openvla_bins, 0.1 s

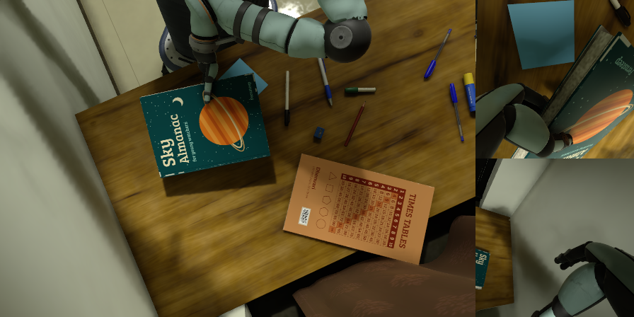R -234 -282 602, 0 12 99, -35 93 -11, 81, tips 13 -10 103, 18 89 104, 3 90 105. L -68 -133 1004, -7 100 3, 5 4 -100, 14, tips 13 -25 104, 19 -51 105, 4 -52 104. Camera 1087, 0 -12 -99

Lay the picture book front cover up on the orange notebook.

128 128 128 128 128 128 255 128 128 128 128 128 128 128 128 128 145 136 127 127 128 132 0 128 128 128 128 128 128 128 128 128
